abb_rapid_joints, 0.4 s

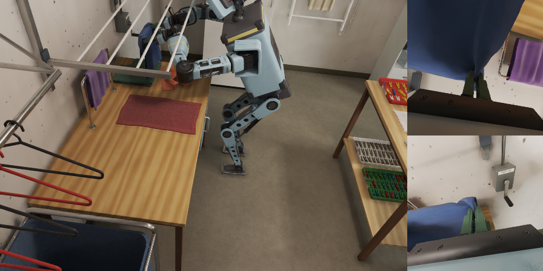R joints 114 29 -76 109 21 -84 76, 659 -101 1069, 94 0 -34, -1 -100 -1, 4. L joints 110 27 -72 108 18 -86 -108, 660 97 1067, 94 1 -34, -1 100 1, 7. Torso joints 371. Base. Camera 175 1843 1994, 4 -73 -69, -99 -11 6
T_ROB_R: MoveAbsJ [114.0,29.2,-76.4,108.6,20.6,-83.9,75.8], vmax, fine, tool0;
T_ROB_R: g_MoveTo 3.8;
T_ROB_L: MoveAbsJ [110.4,27.5,-72.5,108.1,18.0,-85.6,-108.1], vmax, fine, tool0;
T_ROB_L: g_MoveTo 6.8;
Set_torso [370.6];
Set_base [0.0,0.0,0.0];

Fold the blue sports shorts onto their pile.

T_ROB_R: MoveAbsJ [113.9,29.1,-76.5,108.6,20.4,-84.1,75.9], vmax, fine, tool0;
T_ROB_R: g_MoveTo 0.0;
T_ROB_L: MoveAbsJ [110.4,27.5,-72.5,108.1,17.9,-85.6,-108.1], vmax, fine, tool0;
T_ROB_L: g_MoveTo 0.0;
Set_base [0.1,0.0,0.0];
